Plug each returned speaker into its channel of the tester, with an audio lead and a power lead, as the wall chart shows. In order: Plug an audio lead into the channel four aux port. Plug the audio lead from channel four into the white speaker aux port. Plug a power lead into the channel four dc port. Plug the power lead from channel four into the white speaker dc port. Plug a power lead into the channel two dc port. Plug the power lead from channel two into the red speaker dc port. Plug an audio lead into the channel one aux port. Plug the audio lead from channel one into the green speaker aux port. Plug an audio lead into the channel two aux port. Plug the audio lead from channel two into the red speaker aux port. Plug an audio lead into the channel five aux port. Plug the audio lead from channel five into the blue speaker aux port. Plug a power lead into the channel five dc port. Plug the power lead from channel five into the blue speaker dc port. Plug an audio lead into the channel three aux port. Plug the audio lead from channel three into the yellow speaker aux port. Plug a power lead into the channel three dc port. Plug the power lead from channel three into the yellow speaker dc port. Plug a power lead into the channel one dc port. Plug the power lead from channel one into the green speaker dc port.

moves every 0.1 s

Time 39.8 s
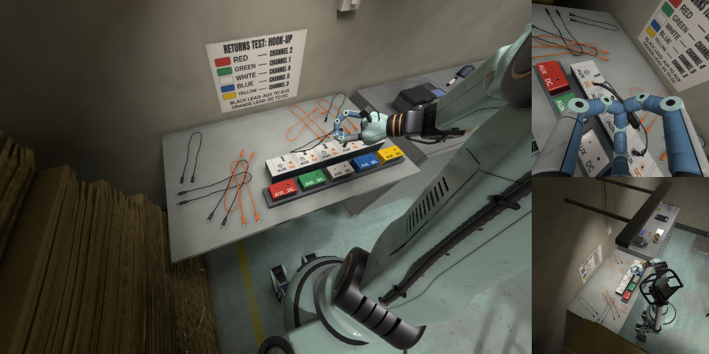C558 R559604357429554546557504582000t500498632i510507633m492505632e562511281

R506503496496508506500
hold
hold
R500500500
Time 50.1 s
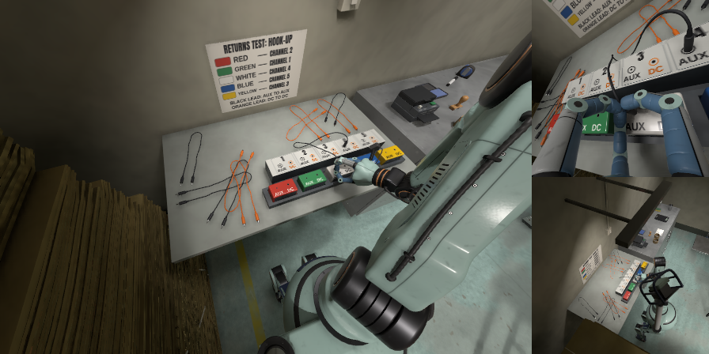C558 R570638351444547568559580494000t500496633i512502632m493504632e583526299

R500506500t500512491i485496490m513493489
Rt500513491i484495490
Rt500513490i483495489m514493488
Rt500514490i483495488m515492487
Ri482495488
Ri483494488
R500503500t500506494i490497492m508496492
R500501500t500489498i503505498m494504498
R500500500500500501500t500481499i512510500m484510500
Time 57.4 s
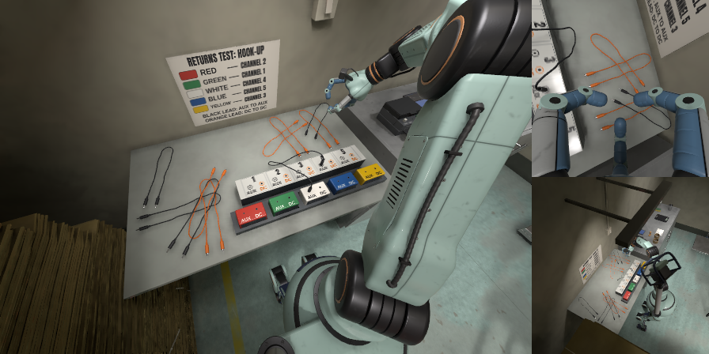C558 R563606397447582522535498594040t500472632i524514632m476514632e566527307

R493503524507486490500
R493504524507487490500
R494505524507487490500
R494505524507486490500
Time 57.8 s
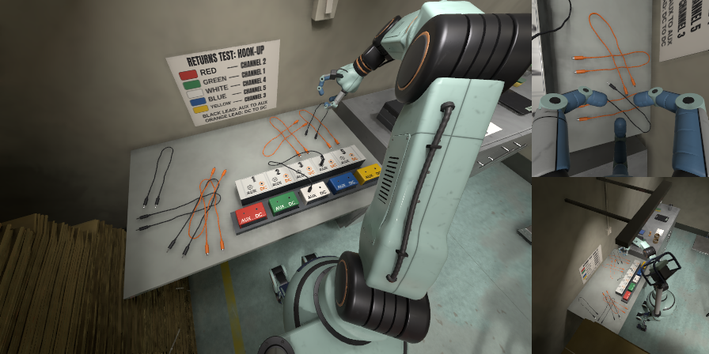C558 R561608407456588520513485598040t500472632i524514632m476514632e564532314

R493507524507486489500
R493508524507486489500
R493509524507487489500
R493511524507487489500
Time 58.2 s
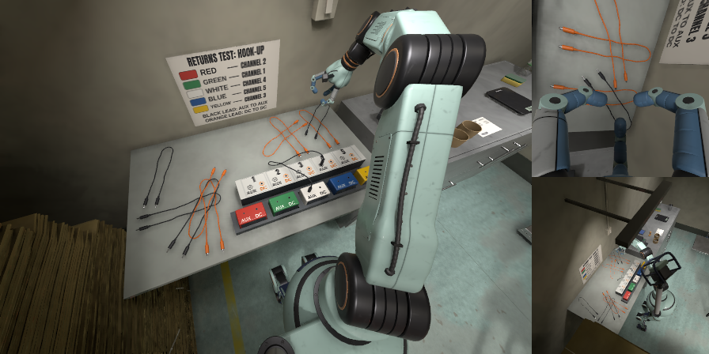C558 R558611417466592520489475596040t500472632i524514632m476514632e562540321

R493514523506486489500
R494517522505486489500
R495521519504486489500
R496524515503486489500
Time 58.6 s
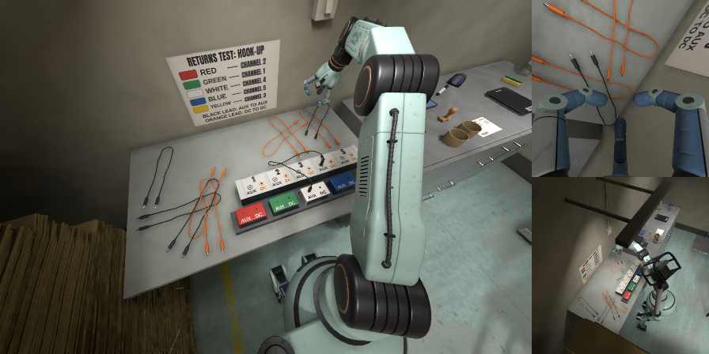C558 R556618427478595521465472589040t500472632i524514632m476514632e559550329

R496528511502486488500
R496530509501486488500
R496530508500486488500
R498528506500487489500
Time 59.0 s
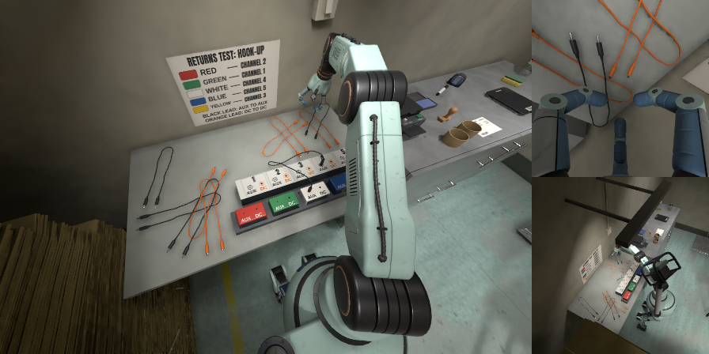C558 R555631431490598518442480579040t500472632i524514632m476514632e555559334

R498526505500488491500
R499522504500490492500
R499520502499494494500
R499518501500497497500
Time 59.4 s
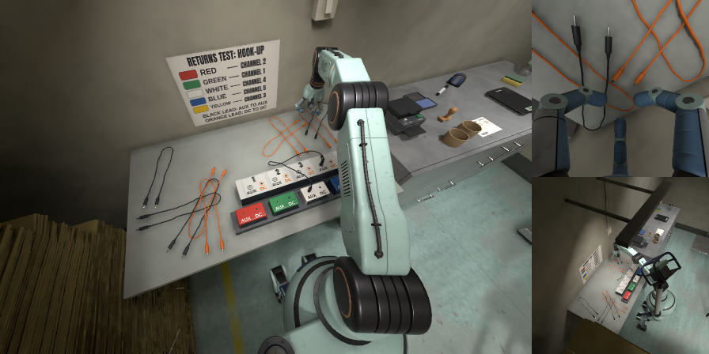C558 R555641433499599516429488570040t500472632i524514632m476514632e552566337

R500511501
R500504500
R500500500500500500500
hold
hold
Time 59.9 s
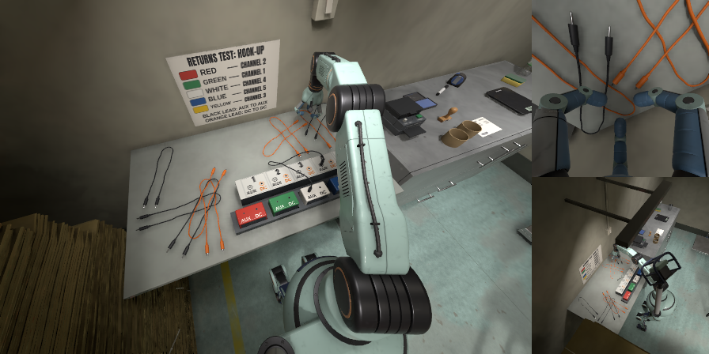C558 R555644433500599516429488569040t500472632i524514632m476514632e552567337

R497507497500500499500t500505500i496498500m504498500
R493514494
R490519492501500498500i496498500m504498500
R490520492501500497500t500503500i496498500m504498500
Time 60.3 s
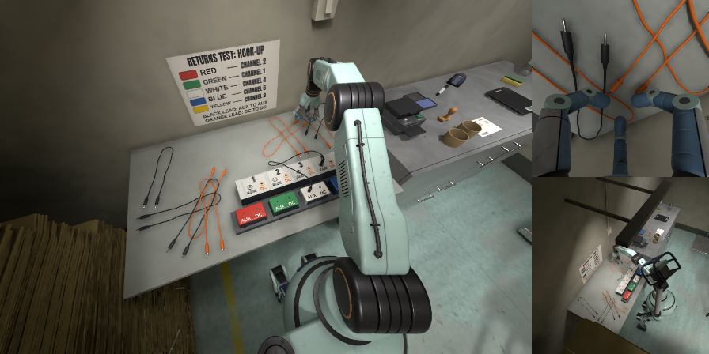C558 R552649431501599517428489569032t500476632i521512632m479512632e550565337

R490521493501500497500t500503500i496498500m503498500
R492521494t500503500
R495518496t500501499i497498499m503498499
R498516497t500507495i489493493m511494493
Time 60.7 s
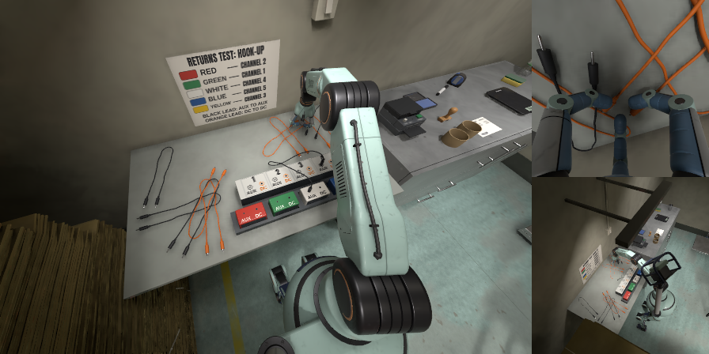C558 R549657429504598518428490569025t500479633i518511632m482510632e547565337

R499512498t500502499i496497498m504498498
R499508500t500507497i491495495m509495495
R500507500t500496504i506504504m494503504
Rt500494505i506504504
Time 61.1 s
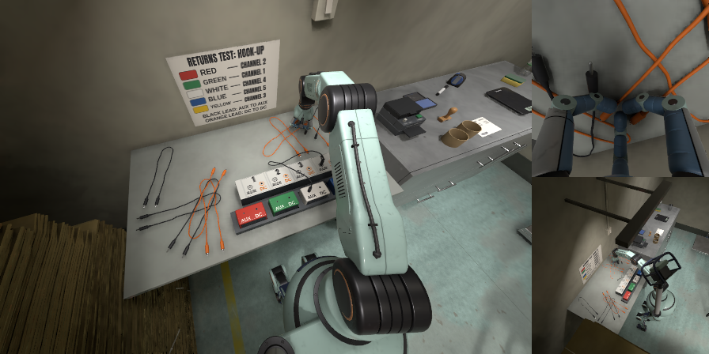C558 R549661428505598518428491569009t500486628i510506628m490506628e547567337

Rt500491506
Rt500491506
hold
Rt500493503
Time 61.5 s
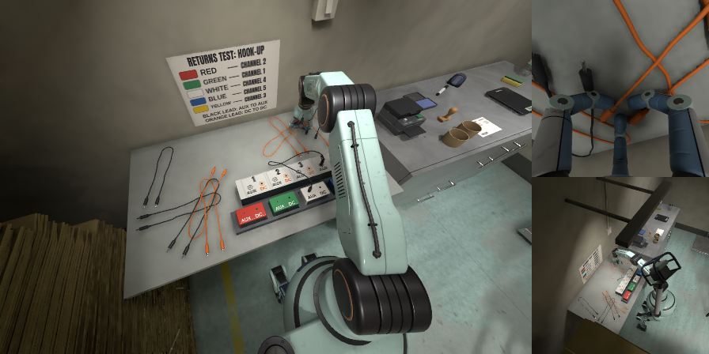C558 R549661428505598517428491569023t500480633i517510633m483510632e547567337

R501505499
R501507499t500495502
hold
hold
